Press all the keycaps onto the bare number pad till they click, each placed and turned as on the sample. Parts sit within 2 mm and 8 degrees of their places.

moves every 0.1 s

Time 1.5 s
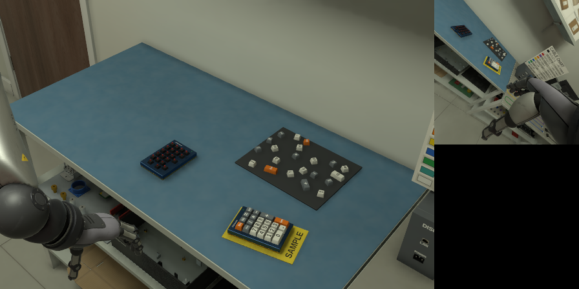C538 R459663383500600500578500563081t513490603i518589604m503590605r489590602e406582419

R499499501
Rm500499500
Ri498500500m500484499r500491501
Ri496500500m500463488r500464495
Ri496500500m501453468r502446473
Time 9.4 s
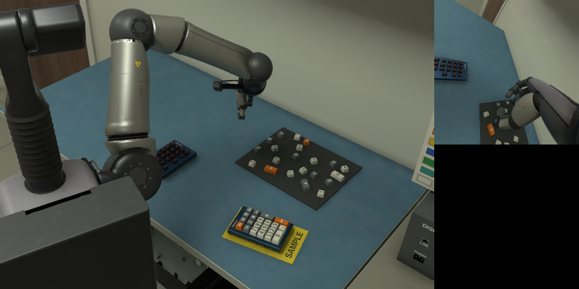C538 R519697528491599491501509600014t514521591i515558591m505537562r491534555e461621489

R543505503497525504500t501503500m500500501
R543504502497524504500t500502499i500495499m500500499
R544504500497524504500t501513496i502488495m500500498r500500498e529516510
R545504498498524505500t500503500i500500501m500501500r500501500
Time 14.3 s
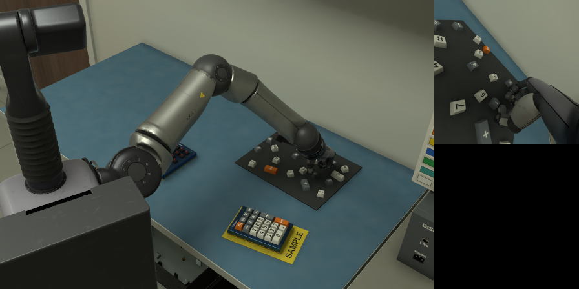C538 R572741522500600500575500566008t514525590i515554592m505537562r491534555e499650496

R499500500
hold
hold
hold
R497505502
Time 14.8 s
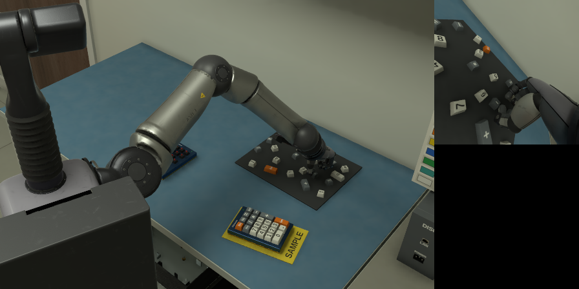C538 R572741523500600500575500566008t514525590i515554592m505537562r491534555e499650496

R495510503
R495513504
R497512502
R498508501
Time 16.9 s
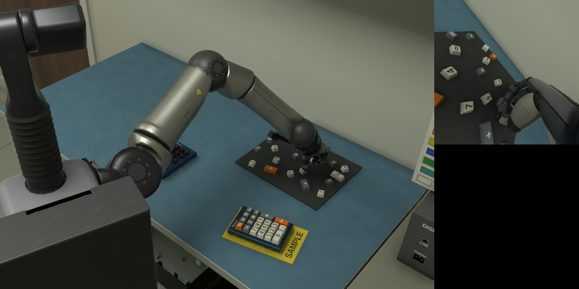C538 R567737524500600500567500574005t515526590i516550592m505537557r491535552e496647497

R474489504500474500500
R473493504500474500500e499491496
R473497504500473500500
R473498504500473500500
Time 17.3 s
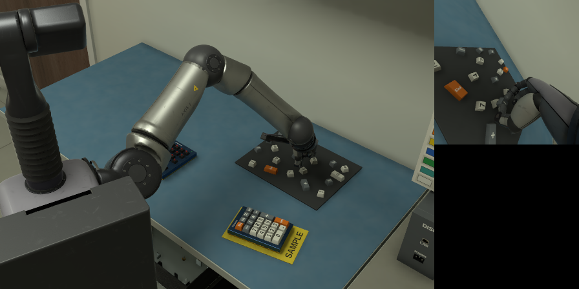C538 R559735526500600500544500590005t515526590i516550592m505537557r491535552e495643496

R472499504500473500500
R472499504500473501500
R472499505500473501500
R473500504500473501500
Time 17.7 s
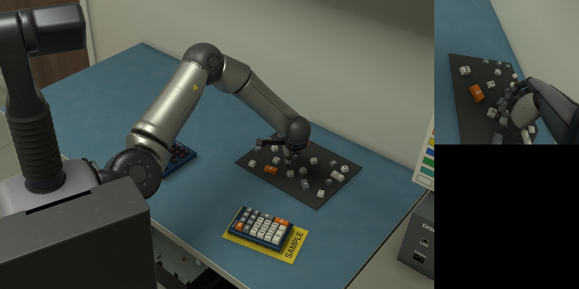C538 R551735527500600500516500599005t515526590i516550592m505537557r491535552e494642495

R473500504500473500500
R473499504500473500500
R473499504500473500500
R473499504500473500500
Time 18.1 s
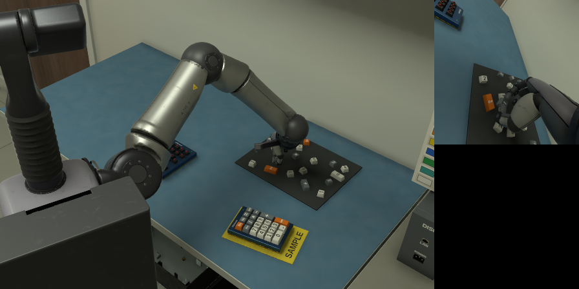C538 R543735528500600500487500599005t515526590i516550592m505537557r491535552e494642496

R473499505500473501500e500500500
R473499505500473501500
R473499505500474501500
R472499504500474500500
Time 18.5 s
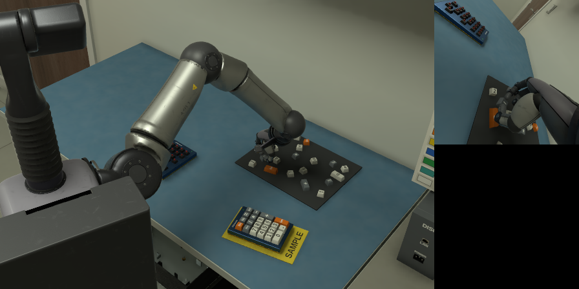C538 R534735530500600500459500591005t515526590i516550592m505537557r491535552e493642496

R472499504500474500500
R473499504500473500500
R473499504500473500500
R473499504500473500500
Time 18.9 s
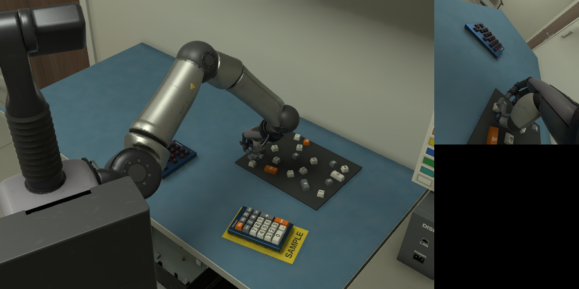C538 R526735531500600500435501576005t515526590i516550592m505537557r491535552e491642497

R473499504500473501500
R473499504500473501500e495502504
R473499504500473501500
R473499504500473500500
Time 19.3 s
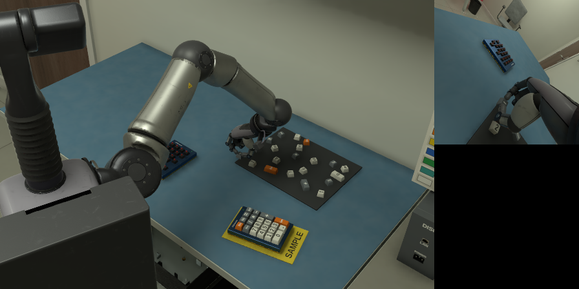C538 R518735532500600500416500554005t515526590i516550592m505537557r491535552e489643499

R473499504500473500500
R473499504500473500500
R472500504500473500500
R473500504500474500500
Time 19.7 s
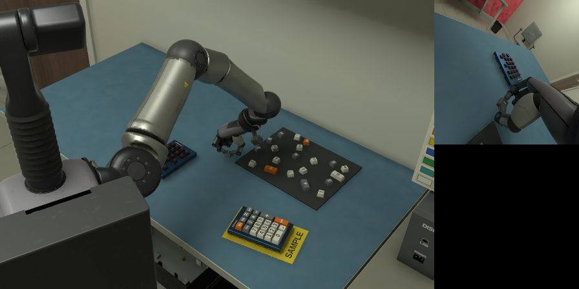C538 R510735534500600500404500528005t515526590i516550592m505537557r491535552e485643501

R473499504500474500500
R473499504500474500500
R472499504500473501500e487503506
R473499505500473500500e486503506
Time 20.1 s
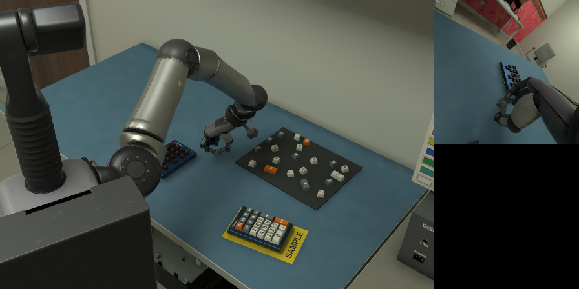C538 R501735535500600500400500500005t515526590i516550592m505537557r491535552e480644503

R473499504500473500500
R473499504500473500500
R473499504500473500500
R472499504500473501500
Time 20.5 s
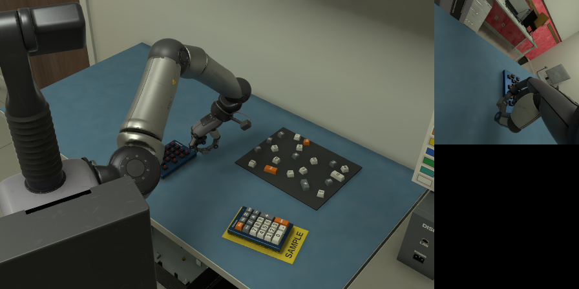C538 R493735536500600500404500471005t515526590i516550592m505537557r491535552e475645505

R473499504500473500500
R473499504500473500500
R473499504500473500500t500503499i500498500r500500499
R474500504500474500500
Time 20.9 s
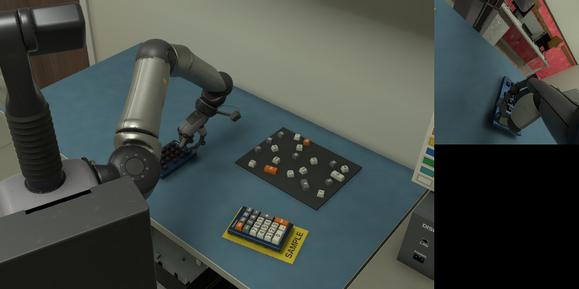C538 R485735538500600500417500444005t515526590i515550592m505537557r491535551e468646507

R476500503500477500500
R480500502500481500500e487503502
R486502501500487500500
R491504501500492500500
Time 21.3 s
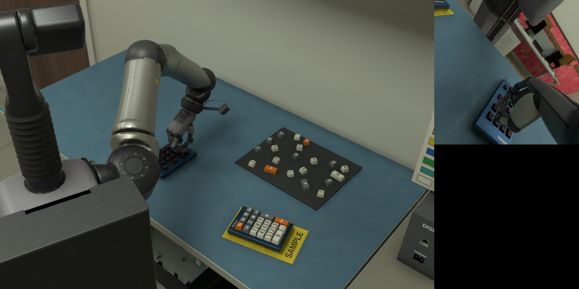C538 R478735539500600500431500427005t515526590i515551592m505537557r491535551e462647507

R496505500500496500500
R498505500
hold
R499502499
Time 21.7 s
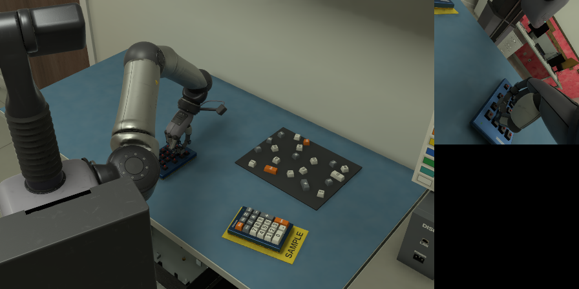C538 R477737539500600500434500425005t515526590i515551592m505537557r491535551e462649508

hold
hold
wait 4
R500499498
hold
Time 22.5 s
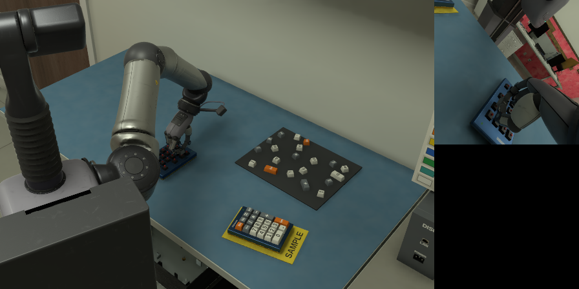C538 R477737539500600500434500425005t515526590i515551592m505537557r491535551e462649508

hold
R500499499
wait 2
R500501499
R499504499500501500500
R499506499t500502499m500500501r500500501
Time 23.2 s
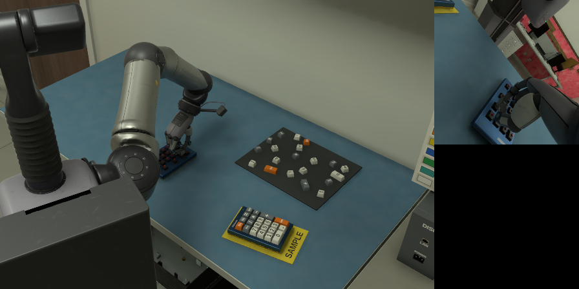C538 R477738539500600500434500425005t515526590i515551592m505537557r491535551e462649508

R499508499
R500508500
R500507500t500501499i500498499
Rt500501500i500499500
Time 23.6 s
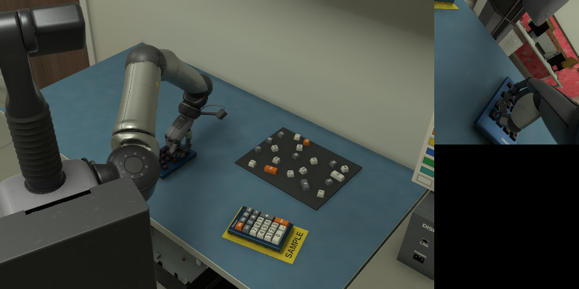C538 R477740539500600500433500425005t515526590i515550592m505537558r491535552e462651509

R499502499t500499500i500501500
Rt500498500i500502500
Rt500498500i500503500
Rt500498500
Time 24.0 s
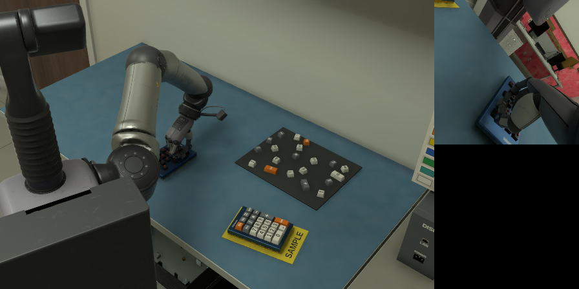C538 R477741539500600500433500425008t514524590i515552592m505537558r491535552e462651509

R499498499
R498494500i500501500
R497490501
R497490501t500501500i499502500m500500501r500500501
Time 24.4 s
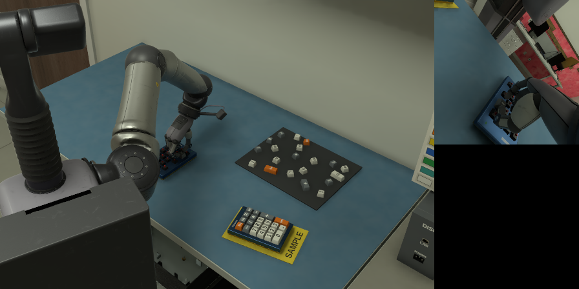C538 R477740539500600500433500425010t514523590i515554592m505537558r491535552e462651509

Ri499501499m500500502r500499502
Ri500500499m500500503r500499503
Rt500501500
Rm500500502
Rr500500501
R499499499500501501500
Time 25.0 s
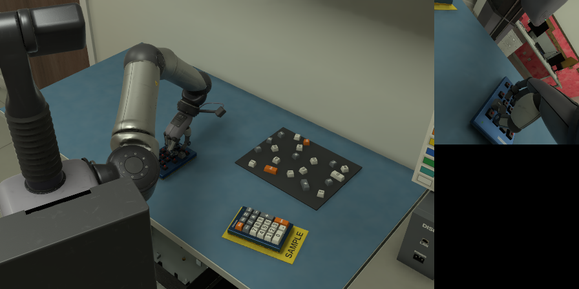C538 R476739539500600500433500425009t514524590i515554591m505537562r491534555e462650508

R497499494495501505500
R495500490490501509500
R496503490490500509500
R498507493
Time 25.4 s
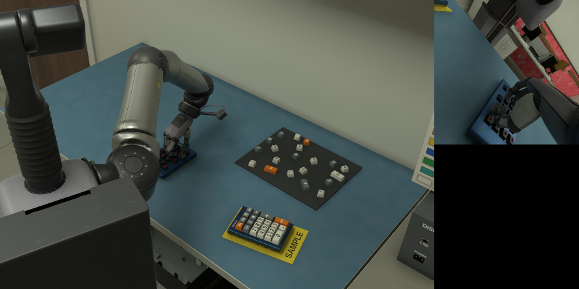C538 R475739537493599492433490426009t514524590i515554591m505537562r491534555e464653509

R499510496497500503500
R500512498
R500512499
hold
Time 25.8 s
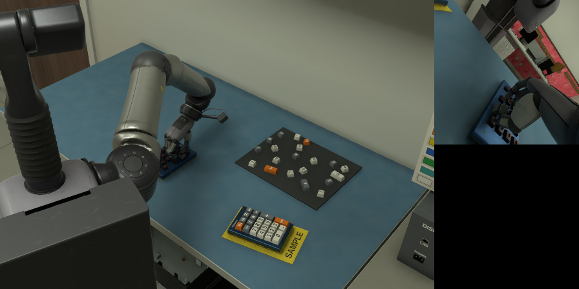C538 R476740537491599490434487426008t514526588i515554591m505537562r491534555e465655510

Rt501499503
Rt502498505
Rt502497506
R498508497
Rt502496506
Rt502495507
R498507497
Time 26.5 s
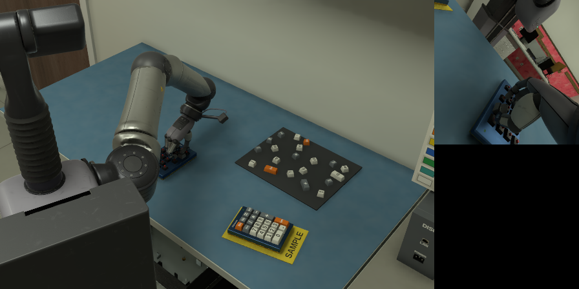C538 R476741537491599491434487426007t514526587i515554591m505537562r491534555e465655510

R499499497t502494507
R500490498499501501500
R506486497499504501500t502494506
R514484497500508500500
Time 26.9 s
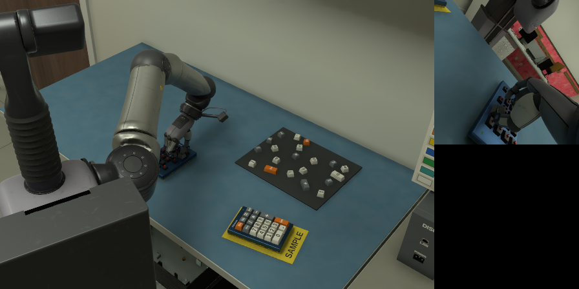C538 R476739537491599490433487427011t515522593i515554591m505537562r491534555e465654509

R525487496500515499500t500499500
R533492495501520499500t499503497e528493494
R539497495501524499500t499504496e533496493
R542499494501525499500t499503497e534498492
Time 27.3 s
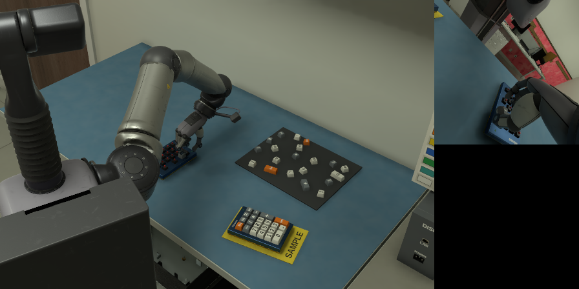C538 R485736536490599493421488441010t515523592i515554591m505537562r491534555e472651508

R543499494501525498500e533500492
R543499494501525498500
R543499494501525498500
R543500494501526498500
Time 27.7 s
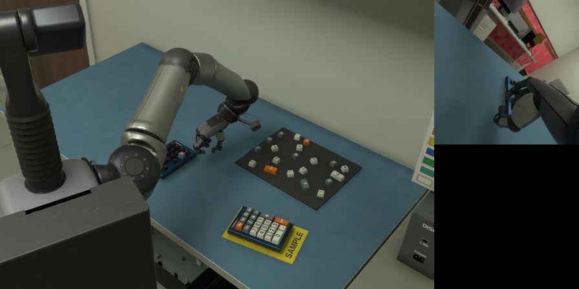C538 R498736535490599496407489464009t515524591i515554591m505537562r491534555e482651505

R543499495500526498500
R542499495500526498500
R542499495500525498500
R542499495500525497500
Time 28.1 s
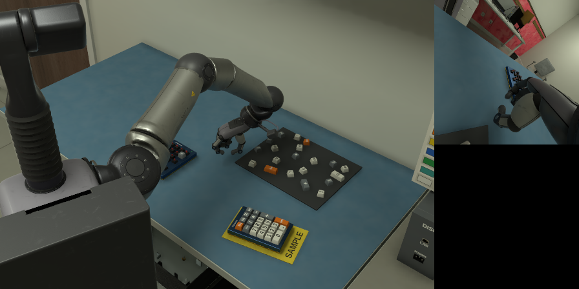C538 R512736534491600499401491491009t515524591i515554591m505537562r491534555e490653502

R542500494500525497500
R543500494500526497500
R543500495500526498500
R543499495500526498500
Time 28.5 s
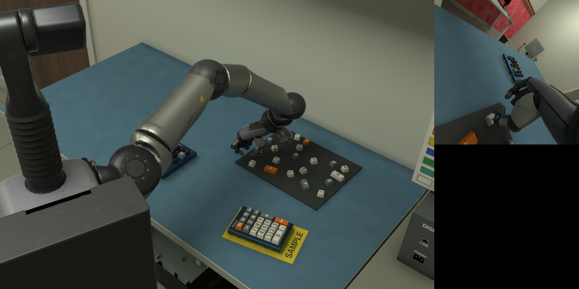C538 R525736533494600501402494518009t515524591i515554591m505537562r491534555e498655499

R542499495500525498500e524509485
R542499495500525498500e523509484
R542499495500525498500
R542500495499526498500
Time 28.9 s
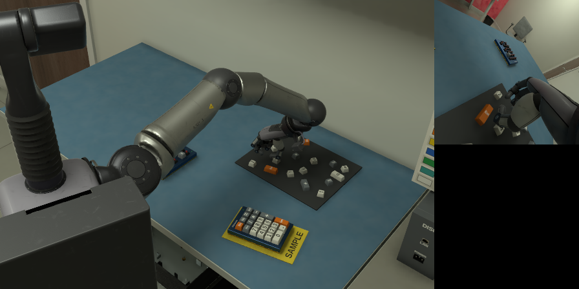C538 R539736531496600502410496544009t515524591i515554591m505537562r491534555e505658495

R542500495499526498500
R542499496499526498500
R542499496499526498500
R541500496499525498500
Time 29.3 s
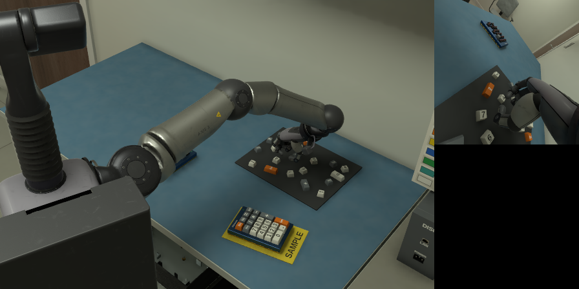C538 R552736530498600501426498567009t515524591i515554591m505537562r491534555e511662490

R536502496499522498500
R530505496499518498500
R521508497499513499500
R513511498500508499500
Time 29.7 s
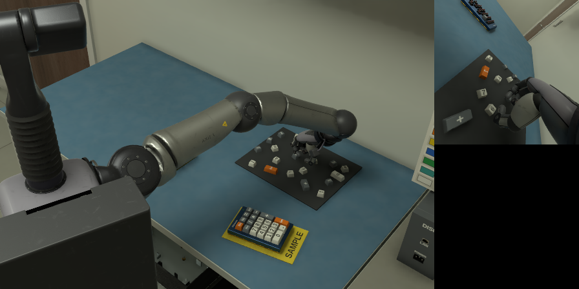C538 R563737529500600500442500582009t515524591i515554591m505537562r491534555e515667486

R506511499
R503509499500502499500
R500507499
R499504500
